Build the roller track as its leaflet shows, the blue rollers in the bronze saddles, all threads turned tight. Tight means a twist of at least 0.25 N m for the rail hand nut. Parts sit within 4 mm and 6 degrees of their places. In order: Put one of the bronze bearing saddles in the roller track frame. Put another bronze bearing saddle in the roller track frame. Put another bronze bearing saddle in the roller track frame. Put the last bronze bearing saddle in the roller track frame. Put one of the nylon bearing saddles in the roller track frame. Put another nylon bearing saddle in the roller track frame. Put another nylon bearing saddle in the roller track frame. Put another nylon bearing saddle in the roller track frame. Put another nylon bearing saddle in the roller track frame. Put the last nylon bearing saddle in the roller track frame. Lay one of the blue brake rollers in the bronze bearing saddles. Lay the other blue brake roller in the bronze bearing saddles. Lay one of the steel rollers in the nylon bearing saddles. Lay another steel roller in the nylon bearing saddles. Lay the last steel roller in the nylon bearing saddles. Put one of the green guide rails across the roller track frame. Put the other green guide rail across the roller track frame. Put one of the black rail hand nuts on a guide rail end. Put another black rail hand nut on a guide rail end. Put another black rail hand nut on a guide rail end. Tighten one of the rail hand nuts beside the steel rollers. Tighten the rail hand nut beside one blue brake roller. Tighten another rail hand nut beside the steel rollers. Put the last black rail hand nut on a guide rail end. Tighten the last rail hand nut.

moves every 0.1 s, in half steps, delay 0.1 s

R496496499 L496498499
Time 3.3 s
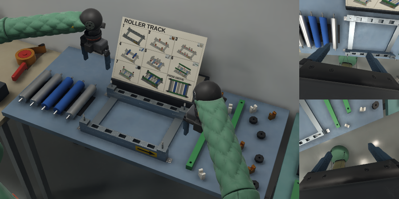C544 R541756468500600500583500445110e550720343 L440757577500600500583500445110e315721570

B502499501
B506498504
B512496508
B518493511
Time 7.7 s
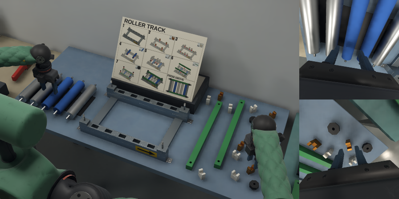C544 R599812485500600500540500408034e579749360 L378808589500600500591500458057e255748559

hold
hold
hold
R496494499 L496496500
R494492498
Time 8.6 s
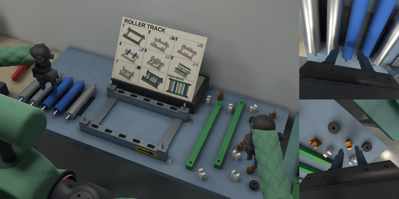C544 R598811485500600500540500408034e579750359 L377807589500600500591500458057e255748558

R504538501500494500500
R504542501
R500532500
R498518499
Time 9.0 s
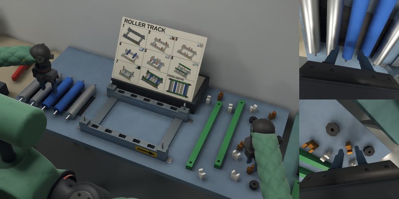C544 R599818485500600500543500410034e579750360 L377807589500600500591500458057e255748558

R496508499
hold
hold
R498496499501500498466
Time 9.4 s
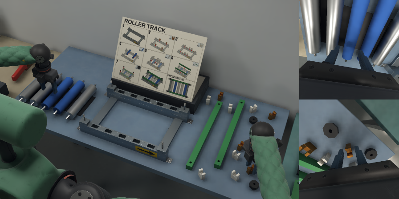C544 R599821485500600500543500410034e579750361 L377807589500600500591500458057e255748558

hold
hold
hold
R494492500
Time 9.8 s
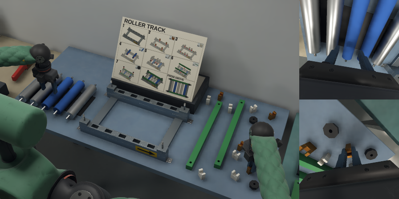C544 R599821485501600500543500410016e579750361 L377807589500600500591500458057e255748558

R478478502500506500500
R456462509500512500500
R428456515500516500500
R406458522500522500500
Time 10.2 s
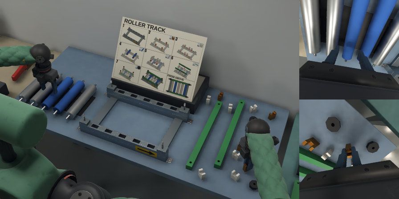C544 R593817486501600500537500407016e579750360 L377807589500600500591500458057e255748558

R397462522500524500500
R397464522499524502500
R397462522499524502500
R399464523500524500500e511468545
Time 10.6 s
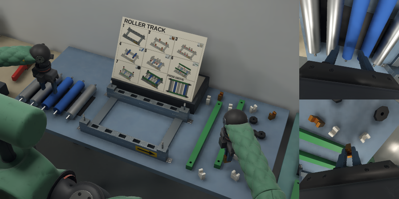C544 R572809491501600500521500402016e580748364 L377807589500600500591500458057e255748558

R397464522500526500500
R395462522500526500500
R395462522501524503500
R397464522501524503500
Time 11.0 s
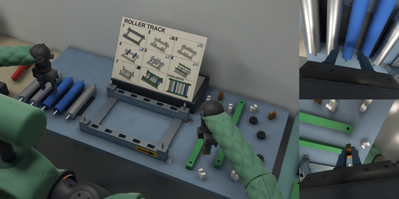C544 R551802496501600500502500400016e582742373 L377807589500600500591500458057e255748558

R397464522500524500500e508460574
R397464522500524500500e504450579
R397462522500524500500e503452582
R400464521499524502500e499454585
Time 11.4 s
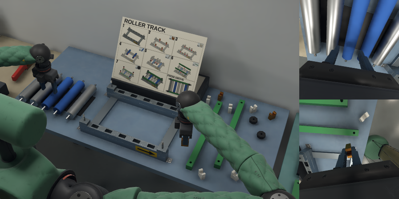C544 R530795501501600500485500401016e583734386 L377808589500600500591500458057e255748558

R397466522501526503500e496452588
R400472521502526501500e490452593
R404494521500526500500e488458598
R409520519500524500500e488470598
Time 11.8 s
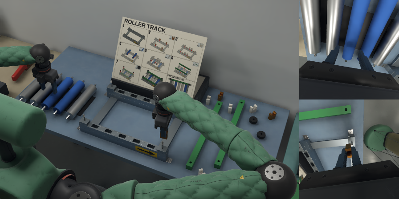C544 R508790506501600500466500406016e582724402 L377808589500600500591500458057e255748558

R439552513502516501500e491498578
R467574507e498518555
R489570500
R499550497
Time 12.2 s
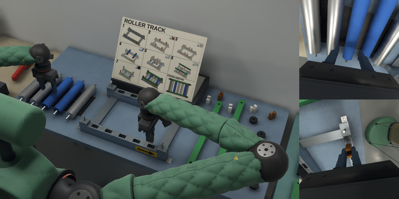C544 R496802509501600500457500410016e581722418 L377808590500600500591500458057e255748558

R501524496
R501508496
R501500498
hold
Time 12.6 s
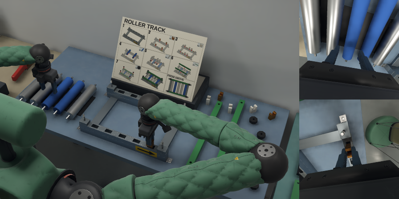C544 R497807509501600500457501410016e581725420 L377807589500600500591500458057e255748558

hold
hold
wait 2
R503498497
R504498495
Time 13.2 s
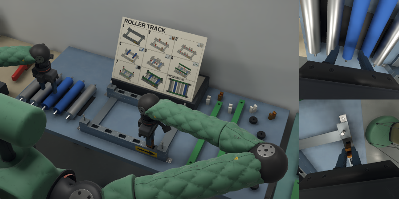C544 R497807509501600500457501410016e581725420 L377808590500600500591500458057e255748558

hold
R501498498
hold
hold
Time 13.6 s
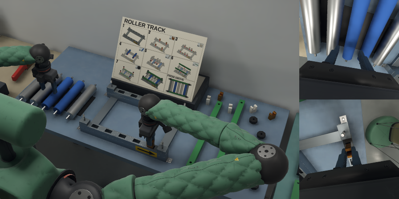C544 R497807509501600500457501410016e582726419 L377808590500600500591500458057e255748558

R501500498
R501504498
R501506498
R501508498
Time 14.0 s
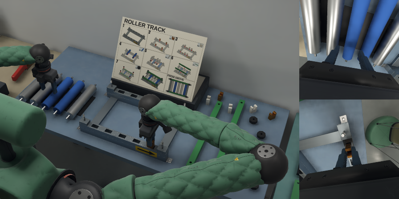C544 R497808509501600500457501410016e582726419 L377808590500600500591500458057e255748558

R501512498
R501498498
hold
hold
